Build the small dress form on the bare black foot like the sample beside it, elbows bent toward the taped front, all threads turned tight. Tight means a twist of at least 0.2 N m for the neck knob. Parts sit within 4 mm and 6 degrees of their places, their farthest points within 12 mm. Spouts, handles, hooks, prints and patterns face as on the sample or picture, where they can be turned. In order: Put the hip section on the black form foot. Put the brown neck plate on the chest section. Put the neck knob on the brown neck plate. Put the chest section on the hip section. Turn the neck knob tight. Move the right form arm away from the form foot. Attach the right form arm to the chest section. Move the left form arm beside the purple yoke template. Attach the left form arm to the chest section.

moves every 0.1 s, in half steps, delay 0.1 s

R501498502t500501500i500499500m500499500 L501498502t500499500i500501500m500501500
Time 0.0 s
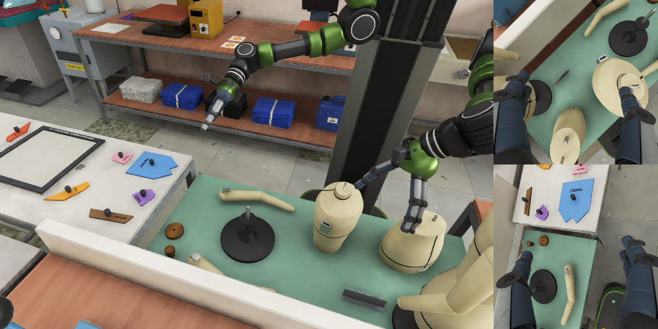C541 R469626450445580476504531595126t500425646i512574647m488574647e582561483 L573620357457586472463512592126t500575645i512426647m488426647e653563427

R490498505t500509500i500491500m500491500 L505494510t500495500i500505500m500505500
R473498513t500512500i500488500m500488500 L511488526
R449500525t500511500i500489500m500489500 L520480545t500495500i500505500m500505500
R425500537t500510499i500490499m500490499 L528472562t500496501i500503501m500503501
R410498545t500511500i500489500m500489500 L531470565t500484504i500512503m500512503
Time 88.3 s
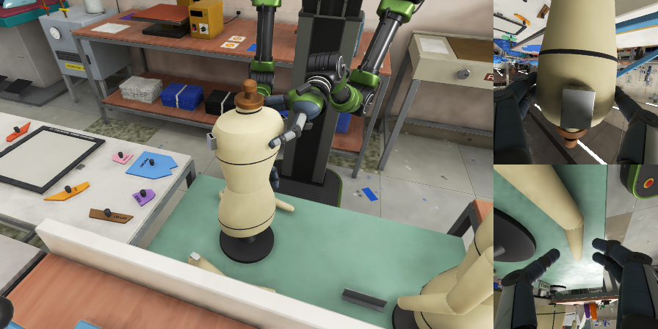C541 R518673416541589478548500587048t500468645i512532646m488532646e516631529 L506588383414531459543500410103t500560645i512441647m488439647e593620476

R509530498 Lt500513500i500488500m500489500
Lm500490500
hold
Lt500503501
hold
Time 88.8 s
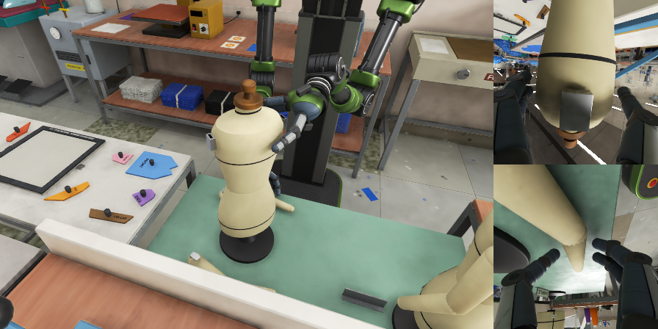C541 R519680415541589478548500588048t500468645i512532646m488532646e516631529 L506589383414531459543500410126t500573645i512428647m488427647e593620476

hold
Rt500508500i500492500m500492500
Rt500511500i500488500m500489500
Rt500511500m500489500
Rt500511500i500488500m500489500
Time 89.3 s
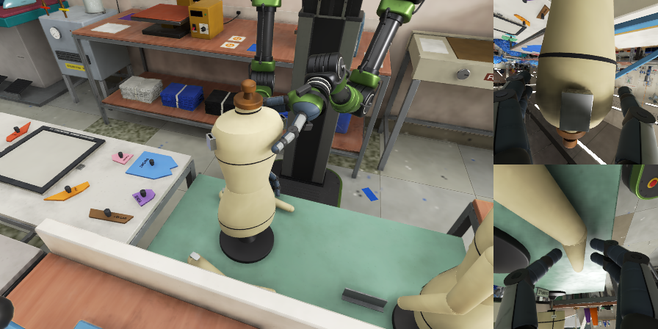C541 R519680415541589478548500587037t500473645i512527646m488527646e516631529 L506589383414531459543500410126t500574646i512428647m488427647e593620476

Rt500502500i500498500m500498500
Rt500512495i500490497m500491497
Rt500523488i500481492m500483493
Rt500531482i500474488m500477489
Rt500528485m500478491
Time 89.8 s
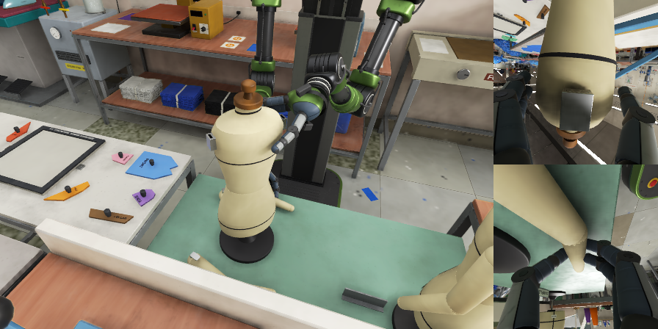C541 R519680415541589478548500587019t500482644i512520646m488517645e516631529 L506589383414531459543500410126t500574646i512428647m488427647e593620476

Rt500526487i500475489m500480492
Rt500520492i500479492m500484495
Rt500518493i500480492m500485495
hold
Rt500519492
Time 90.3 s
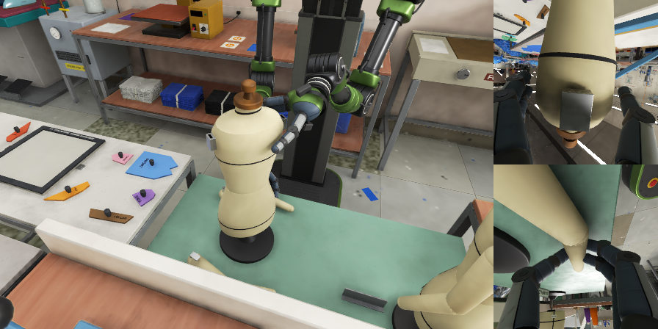C541 R519680415541588478548500587018t500483643i512519646m488517645e516631529 L506589383414531459543500410126t500574646i512428647m488427647e593620476

R502496501 L505498504t500497500i500504500m500504500
R504480499502502501500 L521492512499498496500t500489500i500512500m500512500
R513462498504506499500 L544484521498494491500m500512500
R529448492514512496500 L576476532496486484500t500490499i500511499m500511499
R549448489523520492500 L604472538493482479500t500490499i500511499m500511499
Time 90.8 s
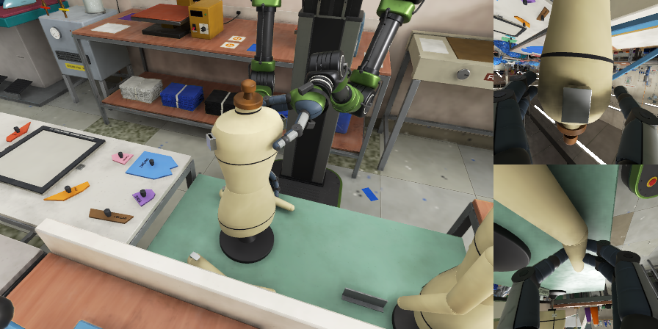C541 R520677415541589478549499587018t500483644i512519646m488516645e517631529 L509588384415532458544499410111t500565646i512438647m488437647e594621477

R567456484532526490500 L622474539489478474500t500489500i500511500m500511500
R576466482534528489500 L632476534488476470500t500488500i500512500m500513500
R580474481536530490500 L637482531484474468500t500488500i500513500m500513500
R578478481537530488500m500486495 L638488527482474468500t500489500i500512500m500512500
R578480481539530488500 L635498528478474467500t500489500i500512500m500512500
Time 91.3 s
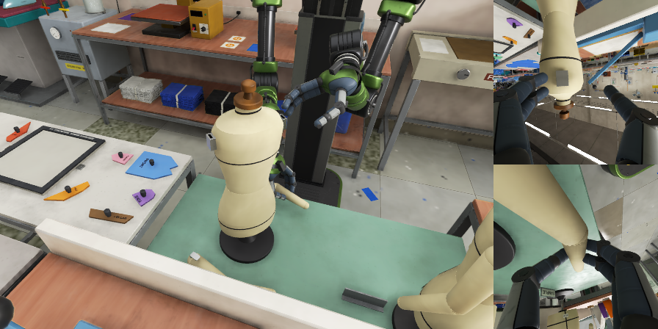C541 R532669412544589489562479575018t500483644i512519646m488516645e519628517 L533583390429543444555484418079t500550646i512454646m488454646e600625482

R576480480537530488500 L632512532476474466500t500489500i500505500m500505500
R576480482537530488500 L623530535473476465500t500495500i500505500m500505500
R574480482537530488500t500521491i500479492m500485494 L616546539471480465500t500499500i500501500m500501500
R573480484537530488500t500519492i500481492m500486495 L604562544469484464500t500493499i500507500m500507500
R574480482537530488500t500521491i500479491m500485494 L595576548466486465500t500498500i500501500m500502500
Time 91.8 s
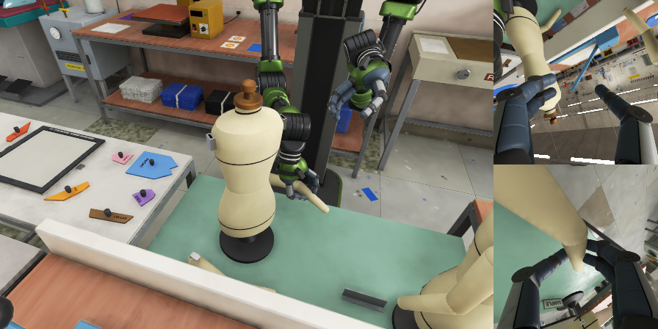C541 R548665408551586502573455551018t500483644i512519646m488516645e524621502 L560587396451545425561457434057t500538646i512464647m488464646e613631497

R574480482537530488500t500519492i500481492m500486495 L583588551464490465500t500491498i500506499m500506499
R576480482537530488500 L571598556464492465500t500501500i500499500m500499500
R578480483539530488500t500522490i500478491m500483494 L556606560467496463500m500498500
R580480481536530490500t500521491i500479491m500485494 L542610564467500462500
R576480482532526490500t500524489i500477490m500482493 L526612568468502460500
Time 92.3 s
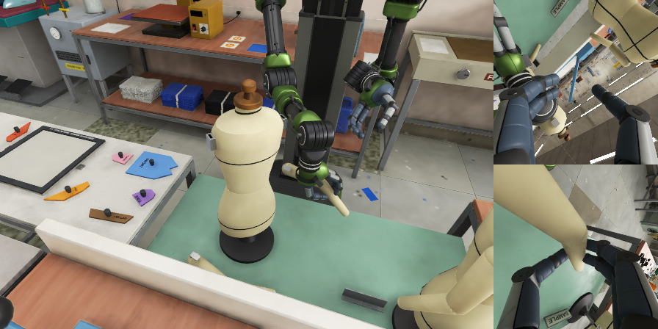C541 R564662404560579511576439521018t500483644i512519646m488516645e529610487 L578605406468536412552429452049t500534645i512467646m488467646e636630526

R565482485525520493500t500527486i500475488m500480491 L513614572470506460500i500499500
R542488491516512494500t500526487i500475489 L497616576472506461500
Rt500523489i500478490m500483493 L484616579474508461500
R504496501t500519492i500481492m500487495 L474614576474510459500
L468612568476510460500
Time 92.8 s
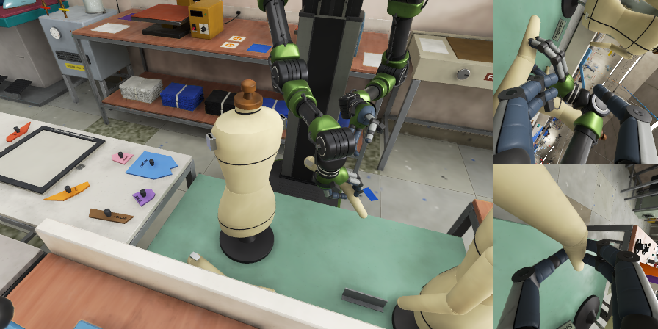C541 R576659401566573516574433499018t500483644i512519646m488516645e534599476 L581629420474525407528409468052t500535645i512466647m488466646e651623538

L467604551478510460500
L466592530482510462500
L470570502487508471500
L476548483493504481500
L485524481496502491500
